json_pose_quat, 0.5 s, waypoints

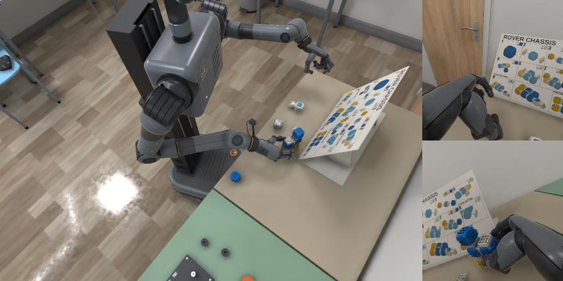R 441 -54 61, 57 68 -46, 77 -64 0, 31, tips 22 22 123, 26 71 125, 6 68 124, -14 43 57. L 500 302 115, 18 -65 -74, -97 -25 -1, 22, tips 17 -20 108, 26 -73 109, 6 -44 75, -13 -40 66. Base. Camera 404 -598 1003, -25 44 -86, 94 32 -11
{"right": {"position": [0.441, -0.054, 0.061], "rotation": [0.220, -0.772, -0.364, -0.473], "gripper": 0.031, "thumb": [0.022, 0.022, 0.123], "index": [0.026, 0.071, 0.125], "middle": [0.006, 0.068, 0.124], "ring": [-0.014, 0.043, 0.057]}, "left": {"position": [0.500, 0.302, 0.115], "rotation": [0.215, 0.738, -0.571, 0.288], "gripper": 0.022, "thumb": [0.017, -0.020, 0.108], "index": [0.026, -0.073, 0.109], "middle": [0.006, -0.044, 0.075], "ring": [-0.013, -0.040, 0.066]}, "base": [0.000, 0.000, 0.000]}

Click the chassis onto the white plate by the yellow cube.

{"right": {"position": [0.441, -0.055, 0.061], "rotation": [0.221, -0.774, -0.363, -0.469], "gripper": 0.016, "thumb": [0.018, 0.055, 0.112], "index": [0.025, 0.052, 0.119], "middle": [0.006, 0.054, 0.119], "ring": [-0.013, 0.043, 0.057]}, "left": {"position": [0.501, 0.302, 0.115], "rotation": [0.216, 0.738, -0.571, 0.287], "thumb": [0.017, -0.019, 0.108], "index": [0.027, -0.073, 0.109]}}
